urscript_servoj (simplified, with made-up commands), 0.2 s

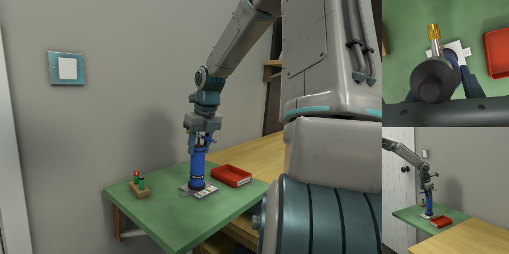R joints -128 -21 -143 112 -13 41 173, 517 -160 958, 19 1 -98, -2 -100 -1, 45. Torso joints 473. Base. Camera -28 217 1174, 83 -52 -21, -53 -85 3
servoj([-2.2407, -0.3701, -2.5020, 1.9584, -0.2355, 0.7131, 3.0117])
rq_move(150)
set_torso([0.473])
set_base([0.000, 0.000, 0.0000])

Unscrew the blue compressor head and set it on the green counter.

servoj([-2.2198, -0.3744, -2.4782, 1.9572, -0.2381, 0.7185, 2.9743])
rq_move(172)
set_base([0.000, 0.000, 0.0003])
